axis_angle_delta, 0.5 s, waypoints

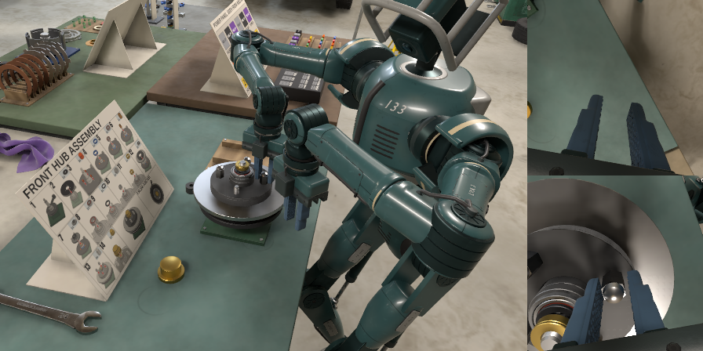R 339 -101 156, -1 0 -100, -69 72 1, 25. L 369 170 244, -1 0 -100, -28 96 0, 25. Base. Camera 679 826 845, -28 -77 -57, -95 30 6

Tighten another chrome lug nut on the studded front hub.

right position: 0.1 0.0 0.0; rotation: -0.02 -0.02 -1.00 5.1; gripper: 0.0
left position: 0.0 0.0 0.0
base: 0.0 0.0 0.0
